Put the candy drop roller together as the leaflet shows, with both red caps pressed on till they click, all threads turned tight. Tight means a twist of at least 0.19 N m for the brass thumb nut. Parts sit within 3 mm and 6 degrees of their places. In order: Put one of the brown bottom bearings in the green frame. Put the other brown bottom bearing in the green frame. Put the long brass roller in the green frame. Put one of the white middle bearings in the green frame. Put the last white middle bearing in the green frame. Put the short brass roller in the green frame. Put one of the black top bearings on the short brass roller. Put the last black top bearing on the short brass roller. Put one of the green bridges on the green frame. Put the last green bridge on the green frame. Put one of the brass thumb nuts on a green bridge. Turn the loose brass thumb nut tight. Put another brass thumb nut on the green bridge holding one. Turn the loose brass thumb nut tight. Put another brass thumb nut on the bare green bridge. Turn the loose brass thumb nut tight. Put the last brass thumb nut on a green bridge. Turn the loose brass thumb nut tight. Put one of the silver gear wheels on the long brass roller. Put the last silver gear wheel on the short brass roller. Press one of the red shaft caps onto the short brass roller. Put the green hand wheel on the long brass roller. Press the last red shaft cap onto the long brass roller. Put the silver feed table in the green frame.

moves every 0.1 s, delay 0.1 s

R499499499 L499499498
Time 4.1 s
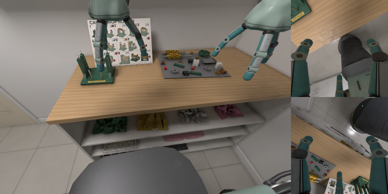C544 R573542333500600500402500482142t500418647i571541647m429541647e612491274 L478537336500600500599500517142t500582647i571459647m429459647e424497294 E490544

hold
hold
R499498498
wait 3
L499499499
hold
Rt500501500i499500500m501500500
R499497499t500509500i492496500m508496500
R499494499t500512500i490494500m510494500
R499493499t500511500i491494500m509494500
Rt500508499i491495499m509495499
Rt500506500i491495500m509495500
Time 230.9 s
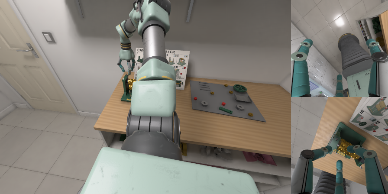C542 R471595422498600503598503483045t500469646i527516647m474515646e507509363 L395537246501600500517500598142t500582647i571459647m429459647e416497180 E420542

B440483500
B435481500
B433480500
B432480501
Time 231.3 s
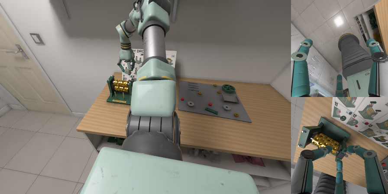C542 R470595422497600503598503483045t500469646i527516647m474515646e502509363 L394537245500600500518500598142t500582647i571459647m429459647e411497180 E420542

B435481501
B440483500
B447485499
B456488500
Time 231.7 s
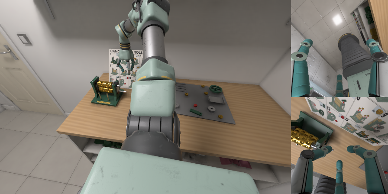C542 R468595421497600503598503483045t500469646i527516647m474515646e504509363 L393537245500600500518500598142t500582647i571459647m429459647e414497180 E420542

B468491500
B481494500
hold
hold
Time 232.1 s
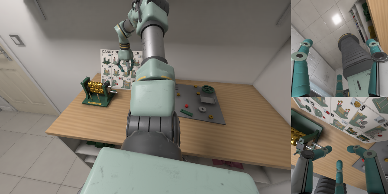C542 R468595421497600503598504483045t500469646i527516647m474515646e502509363 L393537245500600500517500598142t500582647i571459647m429459647e412497180 E420542

hold
hold
hold
hold
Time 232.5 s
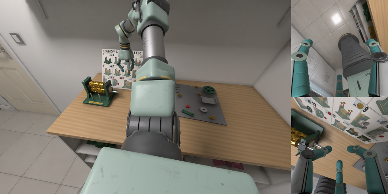C542 R469595421498600503598503483045t500469646i527516647m474515646e506509363 L394537245501600500518500598142t500582647i571459647m429459647e416497180 E420542

hold
hold
hold
hold
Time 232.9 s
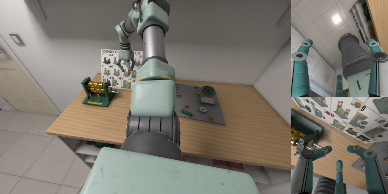C542 R469595421497600503598503483045t500469646i527516647m474515646e505509363 L394537245500600500518500598142t500582647i571459647m429459647e415497180 E420542

hold
hold
hold
hold
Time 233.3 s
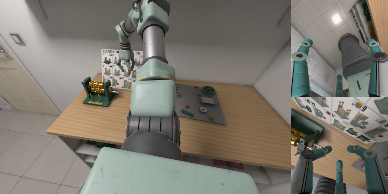C542 R469595422497600503598503483045t500469646i527516647m474515646e505509363 L394537245500600500518500598142t500582647i571459647m429459647e415497180 E420542

R503498499500499500500
R508498500501497499500
R515497501502494498500
R524496502504491497500
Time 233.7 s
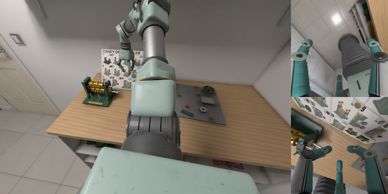C542 R470595422498600503599503484045t500469646i527516647m474515646e506509363 L394537245500600500518500598142t500582647i571459647m429459647e415497180 E420542

R533494502504488496500e511492495
R542494502505486495500e514489493
R551494502505483494500e517488491
R559495500505481493500e522487490
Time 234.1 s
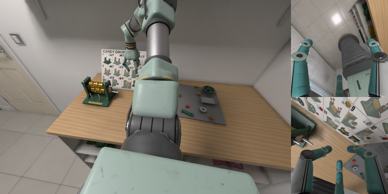C542 R481594423501600508600499498045t500469646i527516647m474515646e510507362 L394537245500600500518500598142t500582647i571459647m429459647e415497180 E420542

R567497498504479493500e527488488
R574499494503478492500e532488487
R580502489501478492500e536490485
R584506482500477492500e539492483
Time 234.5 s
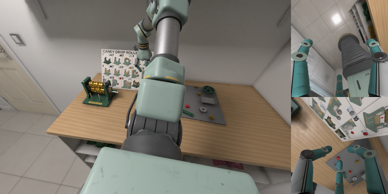C542 R502594423506599514597491521045t500469646i527516647m474515646e519502357 L394537245501600500518500598142t500582647i571459647m429459647e415497180 E420542

R586511475499477493500e541494482
R586516468497477494500e543497480
R584521461496478495500e545499480
R579526454494478496500e545503480
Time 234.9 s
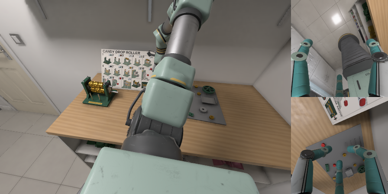C542 R529598416510598514588485545045t500469646i527516647m474515646e533499351 L394537245500600500518500598142t500582647i571459647m429459647e415497180 E420542

R573531448494479498500e545506479
R565534444493480499500e543509479
R556536441493481501500e540512480
R547536441493483502500e537513481
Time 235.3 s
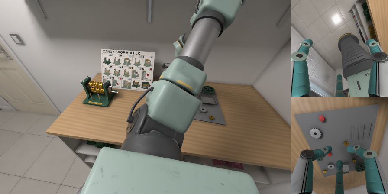C542 R552608400509599510575486565045t500469646i527516647m474515646e548500344 L393537245500600500518500598142t500582647i571459647m429459647e414497181 E420542

R537536443493484503500e533514483
R529533447493486504500e529515485
R521529452494488504500e525514487
R516524459495491504500e520512489
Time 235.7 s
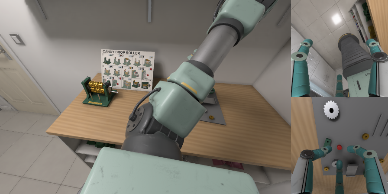C542 R564620382504600504562494578045t500469646i527516647m474515646e559504337 L393537246500600500518500598142t500582647i571459647m429459647e414497181 E420542

R510518467497493503500
R507512477498495502500
R504506487
R502502494
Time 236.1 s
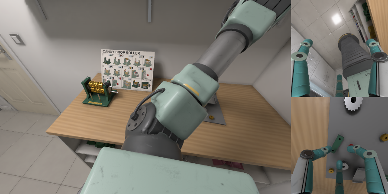C542 R567626372500600501555499583045t500469646i527516647m474515646e566508333 L393537246500600500518500598142t500582647i571459647m429459647e414497181 E420542

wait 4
L501499498
R501499499
hold
hold
hold
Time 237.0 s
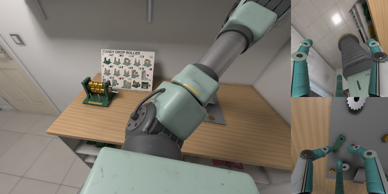C542 R567627371500600500555500583045t500469646i527516647m474515646e566508334 L393537246500600500518500598142t500582647i571459647m429459647e414497181 E420542

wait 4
R501510499500500501500
R501520498
R501528498500499501500
R501529499
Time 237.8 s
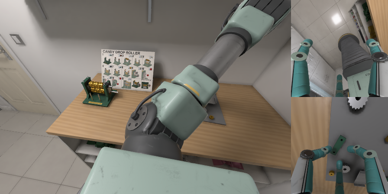C542 R567630371500600500555500583045t500469646i527516647m474515646e567510335 L393537246500600500518500598142t500582647i571459647m429459647e414497181 E420542

R501526499
R500523499
R501515499500500500500
hold
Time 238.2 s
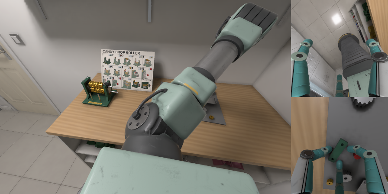C542 R567639371499600500555500584045t500469646i527516647m474515646e567517339 L393537246500600500518500598142t500582647i571459647m429459647e414497181 E420542

hold
Rt500508500i493496500m506497500
Rt500511500i490494500m509495500
Rt500512500
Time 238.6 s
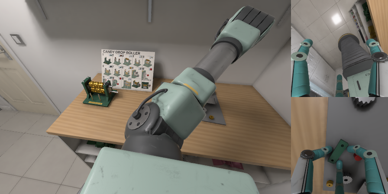C542 R567640372499600500555500584043t500470647i526516647m476514646e568518340 L393537246500600500518500598142t500582647i571459647m429459647e415497181 E420542

Rt500502499i497498499m501499500
Rt500502498i493496497m503498498
Rt500505496i489493495m506496496
hold
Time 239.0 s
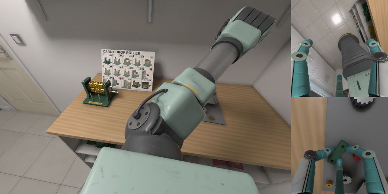C542 R567640372499600501555500584033t500476646i524514646m481511645e568518339 L393537246500600500518500598142t500582647i571459647m429459647e415497181 E420542

Ri493495498m505496498
Rt500505499i499497500m503495499
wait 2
Ri500496499m502494498
R502500498
R502497498
R502492498i500496500m501493499
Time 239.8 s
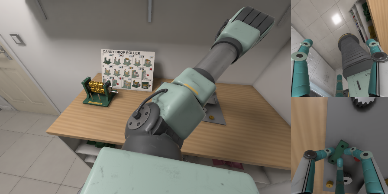C542 R567640372499600500555501584026t500477645i517511645m484511644e568518340 L393537246500600500518500598142t500582647i571459647m429459647e415497181 E420542

R502486498
R501478499t500508497i501496499m500494498
R501468498
R500461498
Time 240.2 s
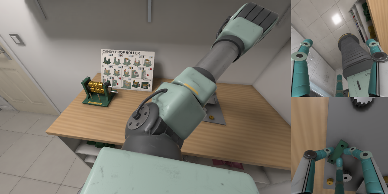C542 R567637371499600500555501584026t500476646i517511645m484509645e567516338 L393537246500600500518500598142t500582647i571459647m429459647e414497181 E420542

R500461498t500508497i502497500
R500466499
R501478500
R501488500
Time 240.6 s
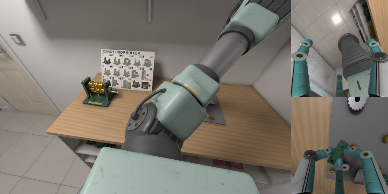C542 R567626371500600500555500584026t500476646i518511645m484509644e567508332 L393537246500600500517500598142t500582647i571459647m429459647e414497181 E420542

Ri502496500m500495499
hold
hold
hold
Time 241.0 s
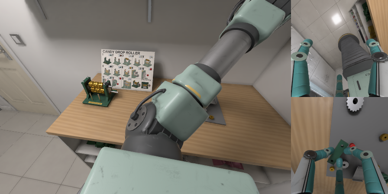C542 R567623371499600500555500584027t500476646i518510645m484509644e567506331 L393537246500600500518500598142t500582647i571459647m429459647e414497181 E420542

R494497500500502500500
R487495502500504500500
R472492507500507500500
R459489510500510501500
R447487514501513501500
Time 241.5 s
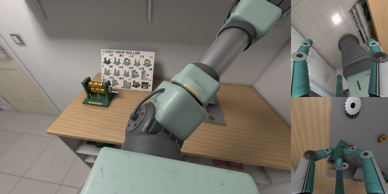C542 R564622372499600500557500582027t500476646i519510645m484509644e564505333 L393537246500600500518500598142t500582647i571459647m429459647e414497181 E420542

R440485515501515501500e455482526
R437484516501516501500
R435484516500517501500
R435484516500517502500
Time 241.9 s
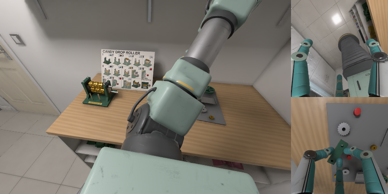C542 R546618377499600501569500572027t500476646i519510645m484509644e551499340 L393537246500600500518500598142t500582647i571459647m429459647e414497181 E420542

R435484517500517502500
R436484517501516502500
R435484516501516502500
R435484516501516502500
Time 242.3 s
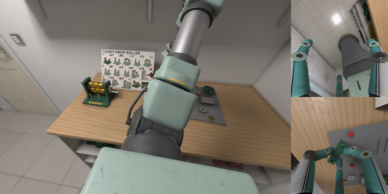C542 R525613383498600501582501558027t500476646i519510645m484509644e536495346 L393537246500600500518500598142t500582647i571459647m429459647e414497181 E420542

R435483516500517502500
R435483517500517502500e451496510
R435483517500517502500e451498509
R435484517500516501500
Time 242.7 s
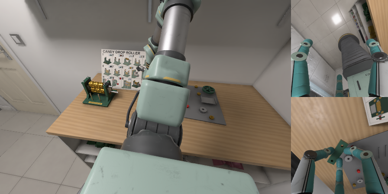C542 R504609388497600501591502541027t500476646i519510645m484509644e522492349 L393537245500600500518500598142t500582647i571459647m429459647e415497181 E420542

R435484516500516502500
R436484516500516502500
R436483516500516502500
R436483516501516502500
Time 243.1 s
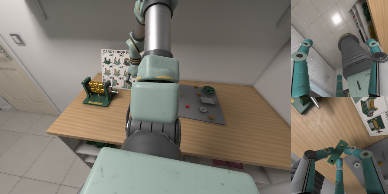C542 R483604394497600502597503524027t500476646i519510645m484509644e507492351 L394537245500600500518500598142t500582647i571459647m429459647e415497180 E420542

R435483516500517502500
R435483516500517502500e449512501
R435483516500517502500e453516503
R435485516500517502500e457520505
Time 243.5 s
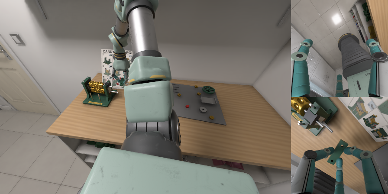C542 R462599400496600502600504506027t500476646i519510645m484509644e492494352 L394537245500600500518500598142t500582647i571459647m429459647e415497180 E420542

R437488515500517502500e465525509
R450498513500514502500e470527511
R465506509e476525510
R482509505
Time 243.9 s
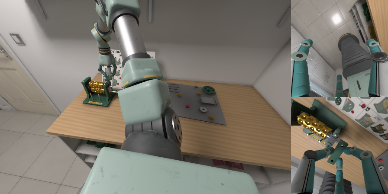C542 R441596405495600503599505487027t500476646i519510645m484509644e480500353 L394537245500600500518500598142t500582647i571459647m429459647e415497180 E420542

R492504501501501501500
hold
hold
hold
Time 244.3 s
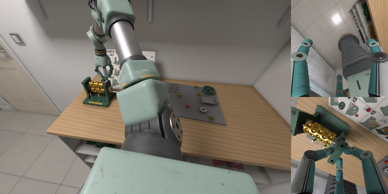C542 R436598407494600503598506484027t500476646i519510645m484509644e476504354 L394537245500600500518500598142t500582647i571459647m429459647e415497180 E420542

R501498499
hold
hold
hold
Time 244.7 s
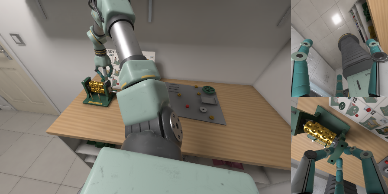C542 R436598407494600504598506484027t500476646i519510645m484509644e476504355 L394537245500600500518500598142t500582647i571459647m429459647e415497180 E420542

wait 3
R501497498
hold
R501497498
hold
hold
R501503498500501499500
R501508498
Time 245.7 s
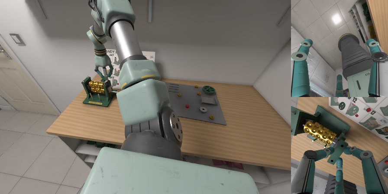C542 R436598407494600504598506484027t500476646i519510645m484509644e476504354 L394537245500600500518500598142t500582647i571459647m429459647e415497180 E420542

R501508498
R501505499500500499500
hold
hold
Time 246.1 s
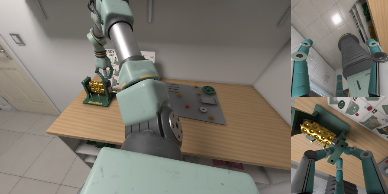C542 R436601407495600504598505483027t500476646i519510645m484509644e475505355 L394537245500600500518500598142t500582647i571459647m429459647e415497180 E420542

hold
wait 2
R501498498501500500500
R502499499
R502501499
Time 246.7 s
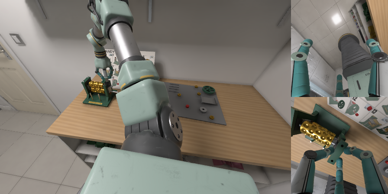C542 R436601407496600504598505483027t500476646i519510645m484509644e475506355 L394537245500600500518500598142t500582647i571459647m429459647e415497180 E420542

R502503499
R501505498
R501506498
hold
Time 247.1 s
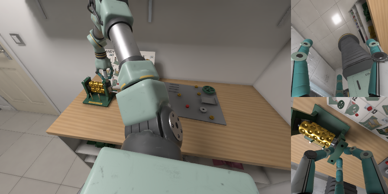C542 R436603407496600504598505483027t500476646i519510645m484509644e474506355 L394537245500600500518500598142t500582647i571459647m429459647e415497180 E420542

hold
hold
hold
hold
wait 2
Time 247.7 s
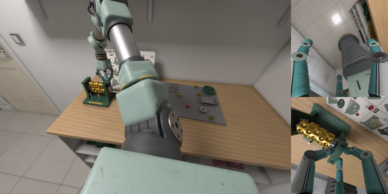C542 R436604407496600504598505483027t500476646i519510645m484509644e474507356 L394537245500600500518500598142t500582647i571459647m429459647e415497180 E420542

R501501498
R501505498
R501508498
R501508498
R501505498
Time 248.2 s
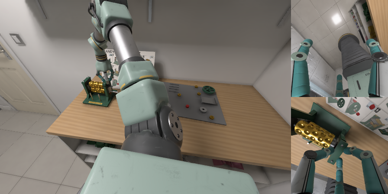C542 R436606407496600504598505483027t500476646i519510645m484509644e474508356 L394537245500600500518500598142t500582647i571459647m429459647e415497180 E420542

hold
hold
hold
R501498499t500506498i501497500m500496500
Rt500502499i500499500m500499500
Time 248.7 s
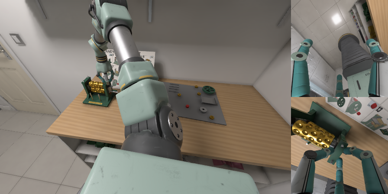C542 R436607407496600504598505483027t500476646i519510645m484509644e474509356 L394537245500600500518500598142t500582647i571459647m429459647e415497180 E420542

Rt500499500i501500500m499500500
Rt500498500i502501500m498501500
Rt500497500i503502500m497501500
Ri503502500m497501500
Ri502501500
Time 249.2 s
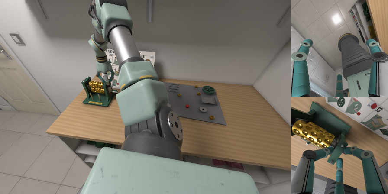C542 R436607407496600504598505483032t500473646i521512645m482511644e474509357 L394537245500600500518500598142t500582647i571459647m429459647e415497180 E420542

Ri502501501m497502501
Rt500499500i503502501m496503501
R501493498m495503502
R501486498
R501478498t500499500
